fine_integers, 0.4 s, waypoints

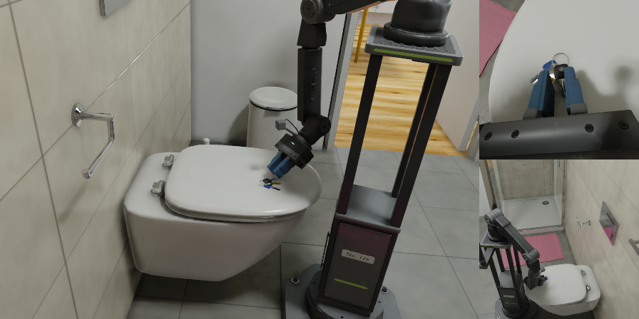R 272 -6 36, 48 63 -61, 80 -61 0, 17. Camera 69 1002 668, 26 -82 -51, -94 -33 5
27153,-572,3605,-22569,-11196,-11027,1685

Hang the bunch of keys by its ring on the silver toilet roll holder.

27270,-779,2183,-22570,-11204,-11015,1685
